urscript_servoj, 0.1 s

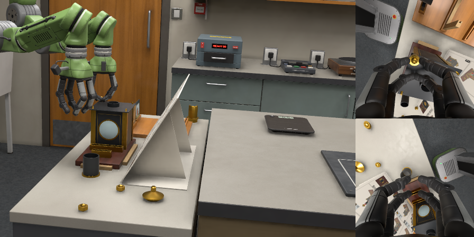R joints 23 -20 82 48 123 143 -54, 458 -355 199, 0 0 -100, -91 42 0, 14, tips 18 -15 147, 18 15 147, -18 14 146, -18 -15 147. L joints -33 1 50 62 60 -147 -70, 460 -48 167, 0 0 -100, 95 31 0, 16, tips 19 15 146, 18 -17 146, -18 -5 142, -18 5 142. Torso joints 818. Base. Camera 863 -1706 543, -8 97 -25, 99 9 6
servoj([0.3938, -0.3436, 1.4281, 0.8443, 2.1548, 2.5026, -0.9468]) # right
rq_move(227) # right
set_thumb([0.018, -0.015, 0.147]) # right
set_index([0.018, 0.015, 0.147]) # right
set_middle([-0.018, 0.014, 0.146]) # right
set_ring([-0.018, -0.015, 0.147]) # right
servoj([-0.5746, 0.0087, 0.8691, 1.0863, 1.0385, -2.5705, -1.2149]) # left
rq_move(222) # left
set_thumb([0.019, 0.015, 0.146]) # left
set_index([0.018, -0.017, 0.146]) # left
set_middle([-0.018, -0.005, 0.142]) # left
set_ring([-0.018, 0.005, 0.142]) # left
set_torso([0.818])
set_base([0.000, 0.000, 0.0000])

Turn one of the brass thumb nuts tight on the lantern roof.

rq_move(226) # right
set_middle([-0.018, 0.015, 0.147]) # right
servoj([-0.5772, 0.0117, 0.8608, 1.0949, 1.0469, -2.5813, -1.2735]) # left
rq_move(252) # left
set_thumb([0.018, -0.015, 0.129]) # left
set_index([0.020, 0.027, 0.118]) # left
set_middle([-0.018, 0.024, 0.122]) # left
set_ring([-0.018, -0.024, 0.122]) # left
